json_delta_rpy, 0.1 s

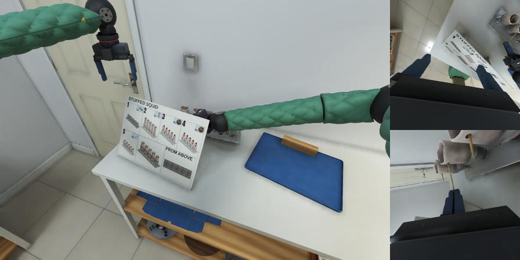R 859 19 122, 65 62 -45, -17 -46 -87, 2. L 806 300 374, 0 0 -100, 0 -100 0, 110. Base. Camera 152 2 641, 77 0 -63, 0 -100 0

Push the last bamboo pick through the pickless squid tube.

{"right": {"position": {"x": 4.5, "y": -1.3, "z": 0.1}, "grip": 0.00}}
